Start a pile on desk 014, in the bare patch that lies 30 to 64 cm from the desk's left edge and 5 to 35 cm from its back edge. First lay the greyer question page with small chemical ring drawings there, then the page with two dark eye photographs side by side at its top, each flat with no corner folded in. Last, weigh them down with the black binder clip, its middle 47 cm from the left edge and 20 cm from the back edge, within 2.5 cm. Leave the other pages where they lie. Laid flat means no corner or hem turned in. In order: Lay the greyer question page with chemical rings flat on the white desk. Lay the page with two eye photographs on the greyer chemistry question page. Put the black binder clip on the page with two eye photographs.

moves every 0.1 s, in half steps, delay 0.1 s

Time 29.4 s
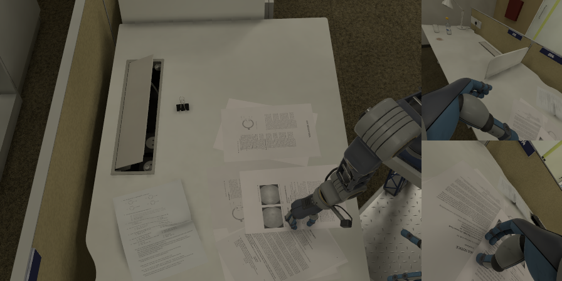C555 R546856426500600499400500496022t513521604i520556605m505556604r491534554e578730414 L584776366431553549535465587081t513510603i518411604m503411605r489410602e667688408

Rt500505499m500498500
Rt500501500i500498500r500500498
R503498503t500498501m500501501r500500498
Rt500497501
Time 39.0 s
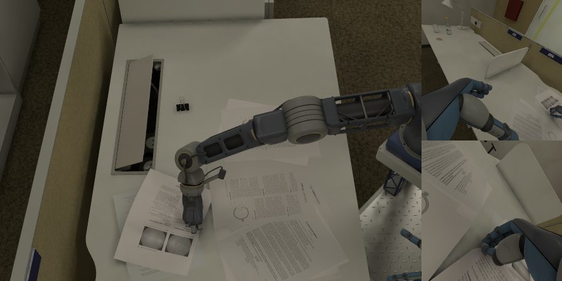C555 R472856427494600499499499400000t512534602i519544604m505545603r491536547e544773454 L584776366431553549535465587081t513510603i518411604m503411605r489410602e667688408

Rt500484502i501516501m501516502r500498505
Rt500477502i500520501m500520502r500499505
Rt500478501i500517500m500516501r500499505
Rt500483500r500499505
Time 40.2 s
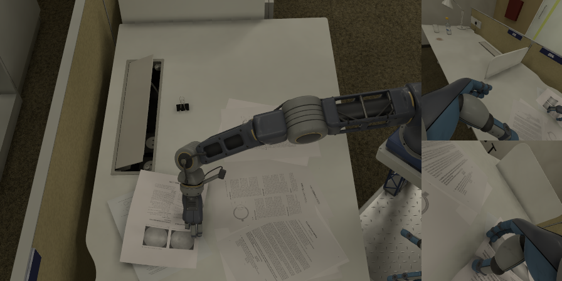C555 R472855427494600499499499400039t513512604i520564605m505564605r491534554e544772454 L584776366431553549535465587081t513510603i518411604m503411605r489410602e667688408

Rt500499500i500503500m500504500r500500501
Rm500505501
Rt499492501
Rt500495500
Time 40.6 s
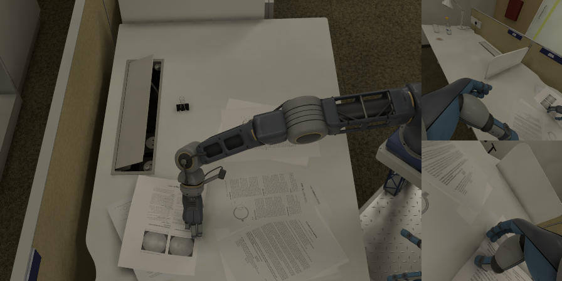C555 R472856427494600499499499400042t513512604i520567605m505567605r491534555e544772454 L584776366431553549535465587081t513510603i518411604m503411605r489410602e667688408

Rt500496500
hold
Rt500499500
R502496499
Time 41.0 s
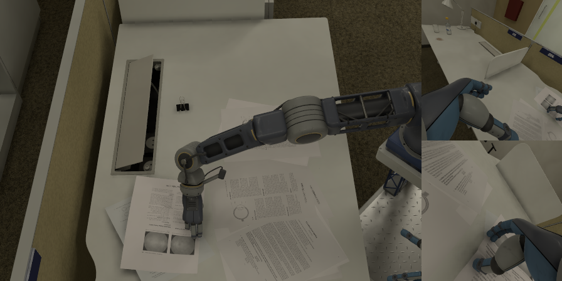C555 R472856427494600499499499400045t512509604i520567605m505567605r491534555e544772454 L584776366431553549535465587081t513510603i518411604m503411605r489410602e667688408

R502490499t500501500
R502484501
R501478502t500502500
R501472502
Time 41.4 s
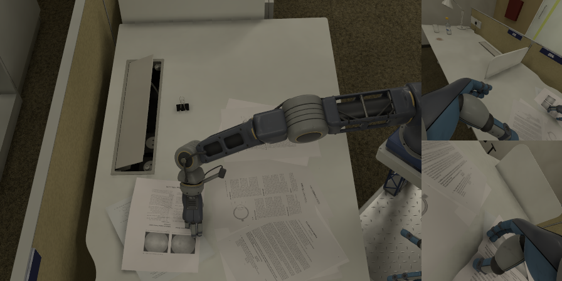C555 R472853427494600499499499400045t512510604i520567605m505567605r491534555e544770454 L584776366431553549535465587081t513510603i518411604m503411605r489410602e667688408

R502470499
R502468499t500501500
R502472501
R502484501
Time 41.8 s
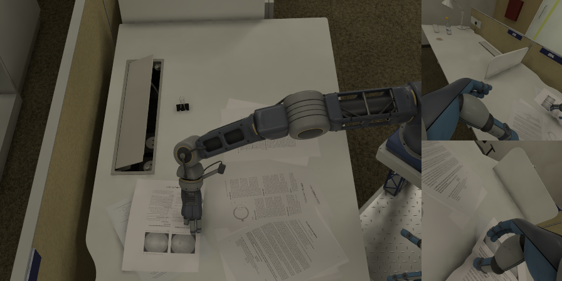C555 R472847427494600499499499400043t513511604i520567605m505567605r491534555e545766453 L584776366431553549535465587081t513510603i518411604m503411605r489410602e667688408

hold
hold
R499490519502508501500t500498500i500502500m500503500
R497478540503516503500t500489500i500511500m500512500e504458515
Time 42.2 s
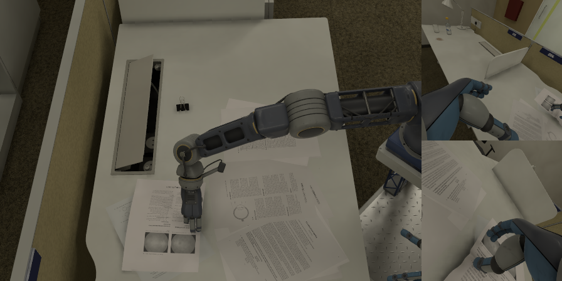C555 R472846428494600500497499400044t513511604i520568605m505567605r491534555e545764453 L584776366431553549535465587081t513510603i518411604m503411605r489410602e667688408

R496466564506524507500e509436522
R492460581509532508500i500508500
R489456599509540510500
R489454614510544512500
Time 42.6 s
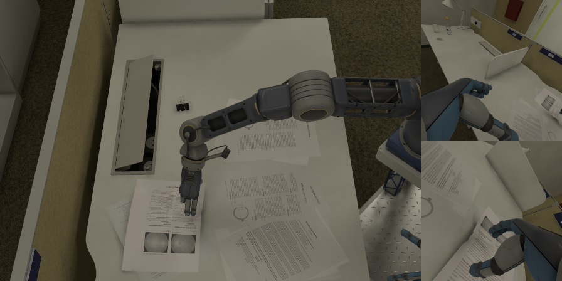C555 R470839445489599507474504403065t512501605i520578605m505578606r491534555e548750459 L584776366431553549535465587081t513510603i518411604m503411605r489410602e667688408

R489456620512546511500
R488462622514548511500
R486470625514550513500
R486478625512550513500
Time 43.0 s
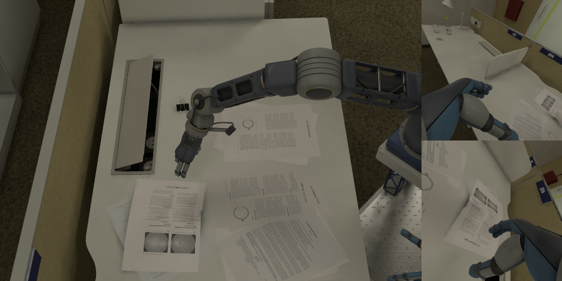C555 R467831472485597520442508419066t512500604i520579605m505579605r491534555e551739464 L584776366431553549535465587081t513510603i518411604m503411605r489410602e667688408

R486490625512550513500
R484500625512548513500
R484510625512548513500e492518531
R484518625512550513500e489528532
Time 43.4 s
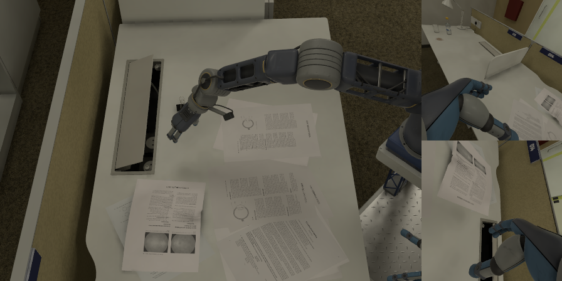C555 R463831499486593534416507446066t512500604i520579605m505579605r491534555e551740470 L584776366431553549535465587081t513510603i518411604m503411605r489410602e667688408

R486528623514550511500e484542532
R485532619514546511500e480558525
R488532608512542511500
R488528589509536510500
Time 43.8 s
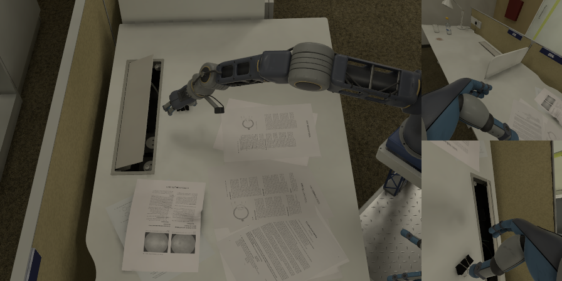C555 R460837524493589545402504478066t512500604i520579605m505579605r491534555e547751475 L584776366431553549535465587081t513510603i518411604m503411605r489410602e667688408

R491522569507526508500
R495516547506518507500
R499506525
hold
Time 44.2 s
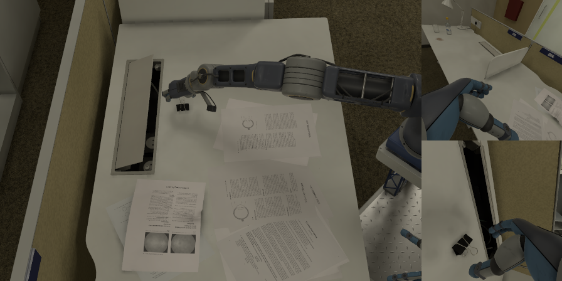C555 R459841535496587550400500493066t512500604i520579605m505579605r491534555e545760476 L584776366431553549535465587081t513510603i518411604m503411605r489410602e667688408

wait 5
R502498499
hold
hold
hold
R503514503500502500500
R502530508
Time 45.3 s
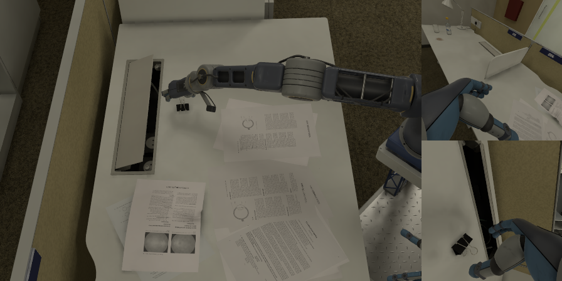C555 R459841535496587550400500493066t512500604i520579605m505579605r491534555e545761476 L584776366431553549535465587081t513510603i518411604m503411605r489410602e667688408

R502546508
R502552506
R501546502
R502532501
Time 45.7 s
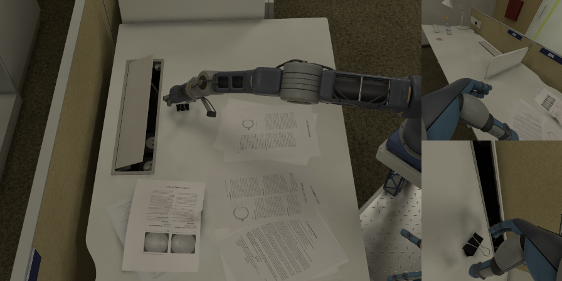C555 R459852536497587550400500494066t512500604i520579605m505579605r491534555e544769479 L584776366431553549535465587081t513510603i518411604m503411605r489410602e667688408

R502516501
hold
hold
hold
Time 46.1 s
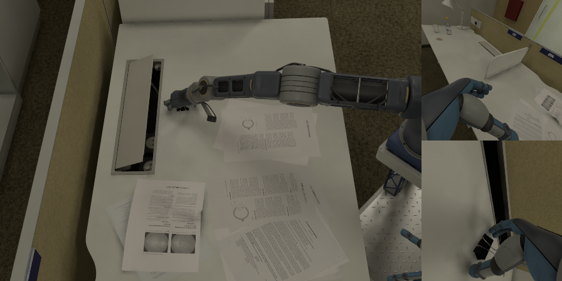C555 R459855537497587550400500494066t512500604i520578605m505579605r491534555e544771480 L584776366431553549535465587081t513510603i518411604m503411605r489410602e667688408

Rt500512500i500488500m500488500
hold
Rt500511500i500488500m500488500
Rt500510500i501488500m500489500
Rt500509500i501495500m500494500
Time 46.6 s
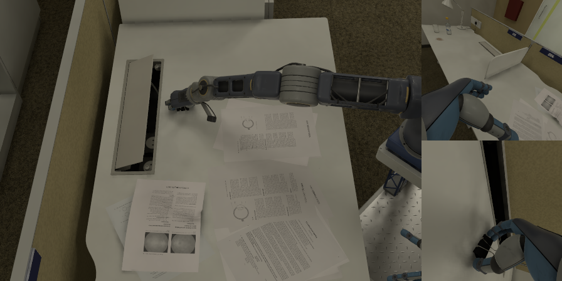C555 R459855536496587550400500494042t513512605i519567605m505566606r491534555e544771480 L584776366431553549535465587081t513510603i518411604m503411605r489410602e667688408

Rt500498500i501495500
Rt500500499i500498499m500498499
Rt501505499i500495500m500496499r500500499
Rt501514498i499493499m500493498r500500497
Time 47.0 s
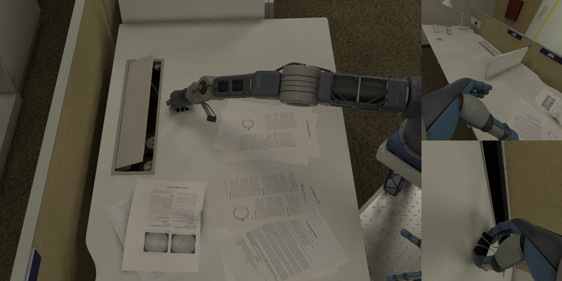C555 R459855536496587550400500494034t512514604i520562605m505560605r491534555e544771480 L584776366431553549535465587081t513510603i518411604m503411605r489410602e667688408

Rt501514498i499492499m500494498
Ri499490498m500494498
Rt501511497r500500498
Rt502511498m500497500r500500498
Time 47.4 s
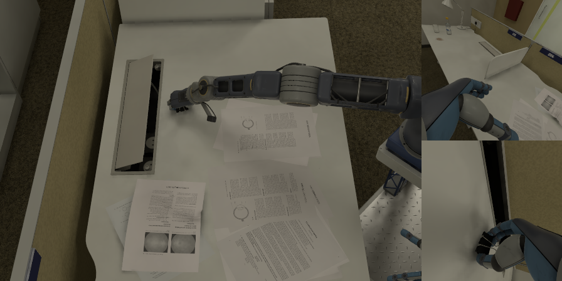C555 R459855536496587550400500494026t512519604i520562605m505553603r491534552e544771480 L584776366431553549535465587081t513510603i518411604m503411605r489410602e667688408

Rt502511498r500500498
Rr500500498
R504490501t502509498r500501498
R504470501t502507499i500492499m500502501r500501498
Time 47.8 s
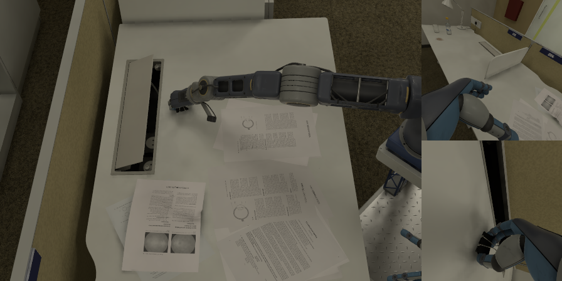C555 R459855536497587550400500494024t512519604i520562605m505551603r491534549e544770480 L584776366431553549535465587081t513510603i518411604m503411605r489410602e667688408

R502446491500498500500t502503499i500493499m500503501
R503430476500496500500t501501500i499495499m500504501r500501499
R507434454500492500500r500500501
R509456431500490500500t501503500r500500502e517422487
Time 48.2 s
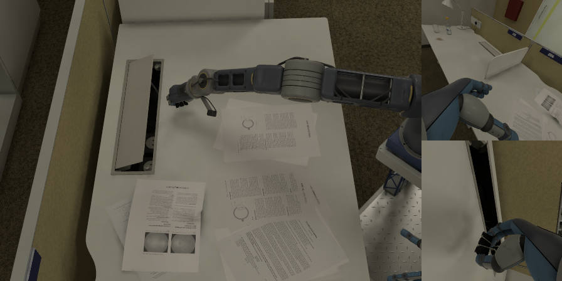C555 R459842531495587550400500490028t512517604i520561605m505554604r491535548e545758475 L584776366431553549535465587081t513510603i518411604m503411605r489410602e667688408

R511474416500488500500t501506499i500495499e514436477
R513482402500484500500t501507499m500499500e509460437
R512484392500482500500
R511484386500482500500r500500499
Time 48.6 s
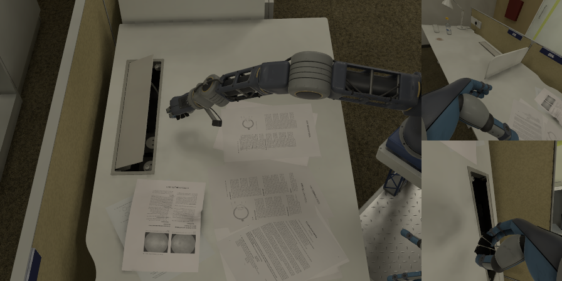C555 R461838511489587549402500479028t512517604i520560605m505554604r491535550e548748464 L584776366431553549535465587081t513510603i518411604m503411605r489410602e667688408

R507482381500482500500
R504488378500480500500
R497490376500480500500
R489492378500482500500
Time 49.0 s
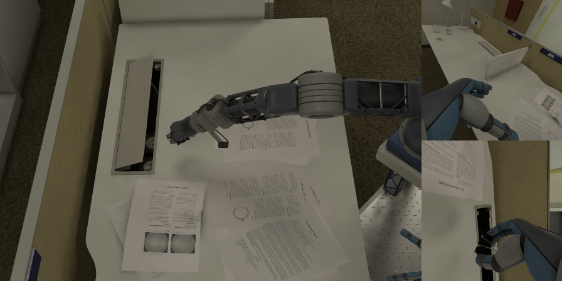C555 R461836485483587547406500466027t512517604i520561605m505554604r491535549e551745447 L584776366431553549535465587081t513510603i518411604m503411605r489410602e667688408

R483492378500482500500
R479496385500482500500
R476500397500482500500
R472502404500484500500
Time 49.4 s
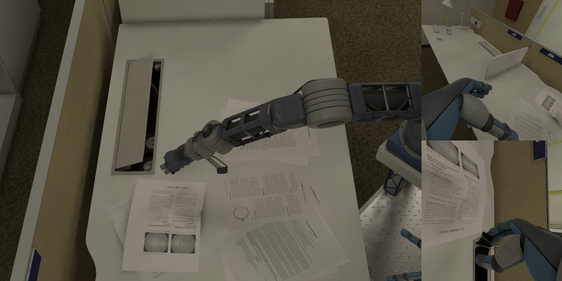C555 R456835460477586544411500454027t512517604i520561605m505554604r491535549e553744444 L584776366431553549535465587081t513510603i518411604m503411605r489410602e667688408

R468500403500484500500e479516556
R465498402498484501500t502507499i499494499e477534548
R466504397498484501500t502506499e477554528
R467506399498484501500
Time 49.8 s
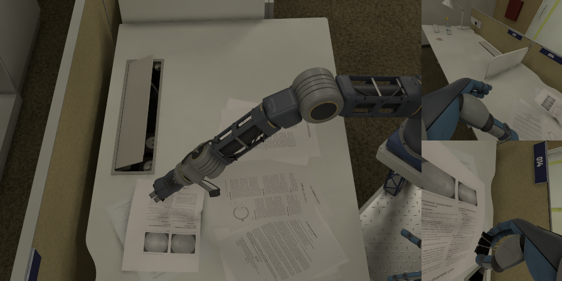C555 R448836438472586542417500444027t513517604i520561605m505554604r491535549e548751454 L584776366431553549535465587081t513510603i518411604m503411605r489410602e667688408

R474518416498486501500
R481534441500490500500
R489548464500494500500
R497556482
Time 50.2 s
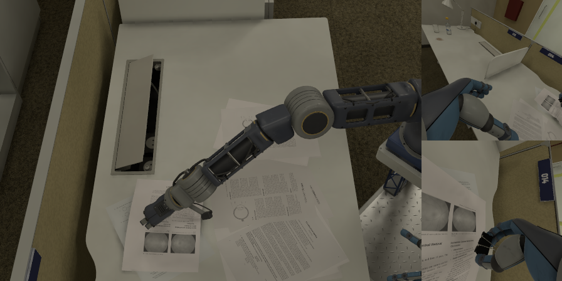C555 R444843425469587539422501438027t513517604i520561605m505554604r491535549e545766452 L584776366431553549535465587081t513510603i518411604m503411605r489410602e667688408

R500550494
R499538498
R500520500
R502508501501498502500t500507499i499495500
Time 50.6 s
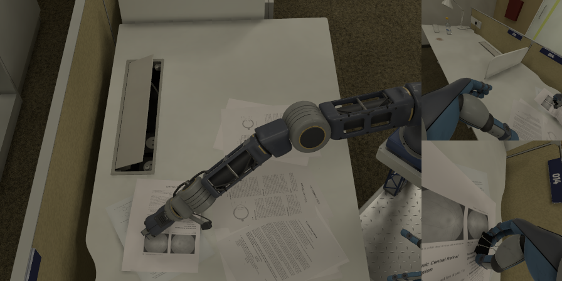C555 R443852424469587539422500438027t513517604i520561605m505554604r491535549e545775450 L584776366431553549535465587081t513510603i518411604m503411605r489410602e667688408

R502498501
hold
hold
Rt501505499
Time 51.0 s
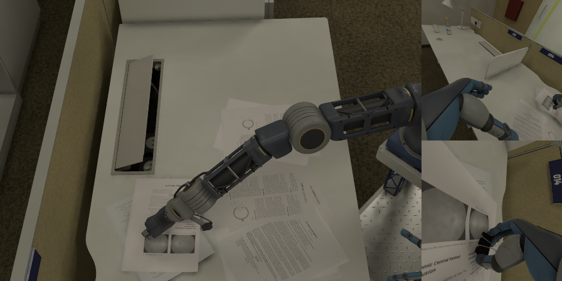C555 R443852424468586539422500437027t512518604i520561606m505554604r491535549e545774450 L584776366431553549535465587081t513510603i518411604m503411605r489410602e667688408

Rr500500501
Rm500501500
Rt501503500i500497500m500503501r500500502
Rt500497500i500503500m500509501r500499503
Rt500492501i500508500m500514501r500499504
Rt500492500i500509499m500513500r500499504
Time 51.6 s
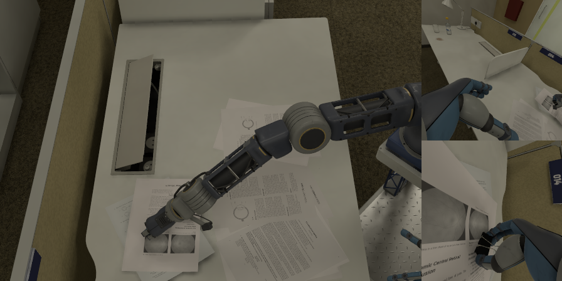C555 R443852424468586539422500437031t512516604i520562606m505557605r491535551e545774450 L584776366431553549535465587081t513510603i518411604m503411605r489410602e667688408

Rt500493500i500507499
Rt500497500m500504500r500500502
Ri500501500
hold
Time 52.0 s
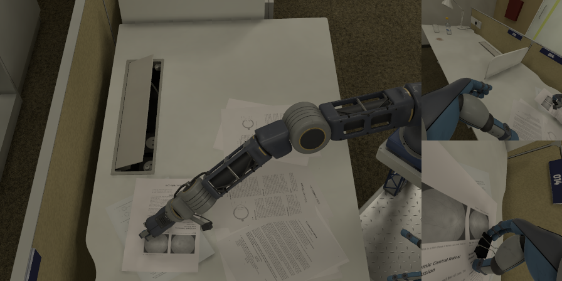C555 R443852424468586539422500437050t512508605i520571605m505571605r491534556e545774450 L584776366431553549535465587081t513510603i518411604m503411605r489410602e667688408

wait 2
R502484499
R502468501
R502454501
R502448501
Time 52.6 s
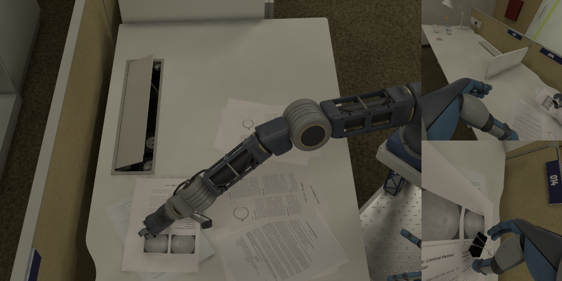C555 R443847424468586539422500437050t512508605i520571605m505571605r491534556e545769450 L584776366431553549535465587081t513510603i518411604m503411605r489410602e667688408

R502448499
R502456501
R502474501
hold
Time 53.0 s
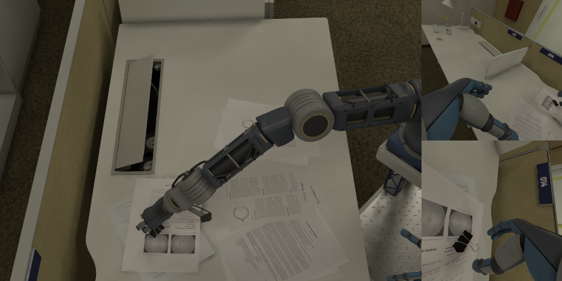C555 R443838424468586539422500437050t512508605i520571605m505571605r491534556e546763451 L584776366431553549535465587081t513510603i518411604m503411605r489410602e667688408

hold
hold
R512482511t501488500i500512500m500512500
R523466522t501482499i500516500m500519500
R536450539500502500500t500484498e521412515
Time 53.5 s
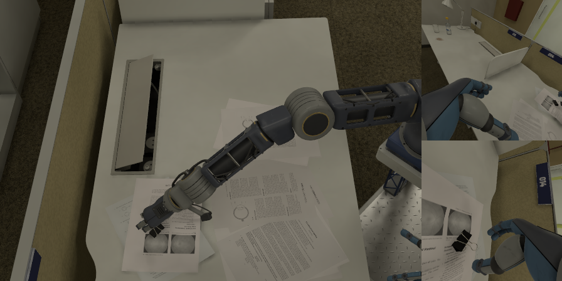C555 R445836425468586539422500437063t513502605i520578606m505577606r491534556e547757452 L584776366431553549535465587081t513510603i518411604m503411605r489410602e667688408

R549450553500504500500i500507499e529402508
R549460554500506500500t500497499i500503499
R545474547499506498500
R540482545499506498500
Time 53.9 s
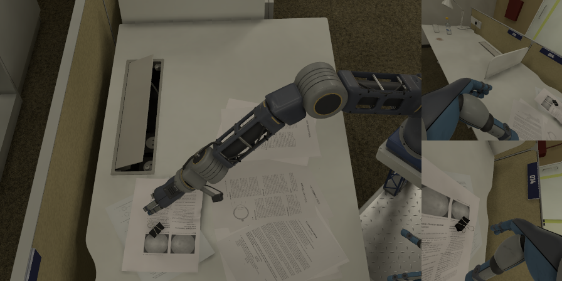C555 R453828434469586540421500439081t512490603i520588605m505589605r491534556e552742452 L584776366431553549535465587081t513510603i518411604m503411605r489410602e667688408

R541484547500506500500
R546482551500508500500
R553474562500510500500
R557470575500510500500 L502498501
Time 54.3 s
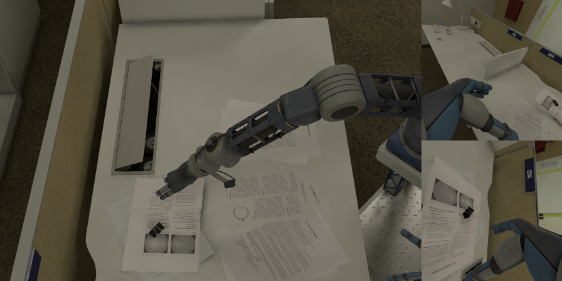C555 R463824446472587541418500443081t513489603i520588605m505589605r491534556e561732437 L584776366431553549535465587081t513510603i518411604m503411605r489410602e667688408

R566468585500512500500
R575468593502514499500
R580466597502514499500
R580466597500512500500
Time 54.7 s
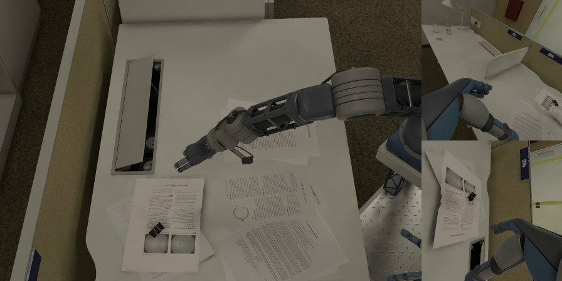C555 R477818464475587543413500451081t513489603i520588605m505589605r491534556e569723435 L584776366431553549535465587081t513510603i518411604m503411605r489410602e667688408

R573470587500510500500e526464511
R562474576502510499500e520472511
R548480557502508499500e514478513
R535484542500506500500e510482514
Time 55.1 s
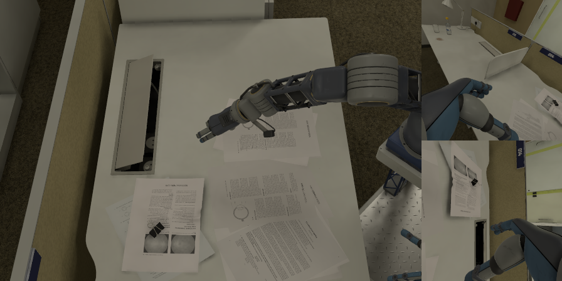C555 R492812481478586545409500458081t513489603i520588605m505589605r491534556e573716437 L584776366431553549535465587081t513510603i518411604m503411605r489410602e667688408

R519492522e507492508
R507496508e503498503
hold
hold
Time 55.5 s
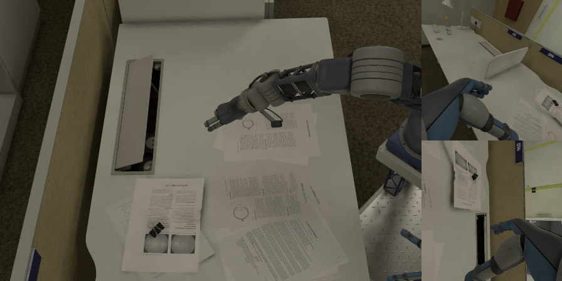C555 R495811485479587546409500459081t513489603i520588605m505589605r491534556e574715438 L584776366431553549535465587081t513510603i518411604m503411605r489410602e667688408

hold
hold
hold
hold
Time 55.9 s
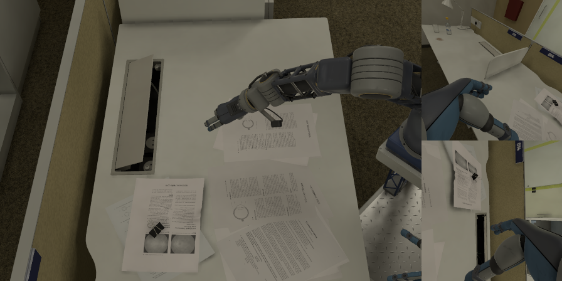C555 R495810485479587546409500459081t513489603i520588605m505589605r491534556e574715439 L584776366431553549535465587081t513510603i518411604m503411605r489410602e667688408

hold
hold
hold
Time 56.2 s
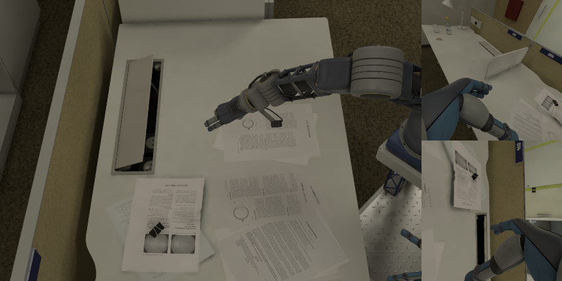C555 R495810485479587546409500459081t513489603i520588605m505589605r491534556e574715439 L584776366431553549535465587081t513510603i518411604m503411605r489410602e667688408

hold
hold
hold
hold
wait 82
done
